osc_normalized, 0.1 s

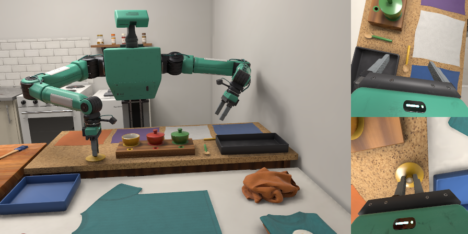R 623 -193 35, 0 -1 -100, 100 -9 0, 21. L 492 407 130, -4 -50 -86, -100 10 -1, 110. Base. Camera 1919 -21 503, -96 14 -25, 15 99 -3

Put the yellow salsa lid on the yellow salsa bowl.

[-0.003, 0.002, 0.031, 0.000, 0.000, 0.000, 0.71, 0.000, 0.000, 0.000, 0.000, 0.000, 0.000, -1.00, 0.000, 0.000, 0.000]
